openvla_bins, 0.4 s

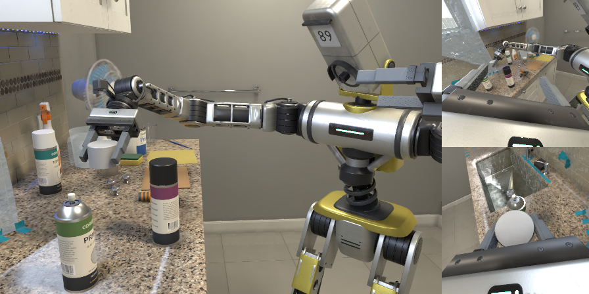R -256 19 782, -15 78 -61, -98 -5 18, 63. L 261 -96 620, -77 -11 63, 60 22 77, 110. Camera 464, 0 -96 -27

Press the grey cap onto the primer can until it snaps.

115 146 69 128 128 128 122 128 128 128 128 128 128 255
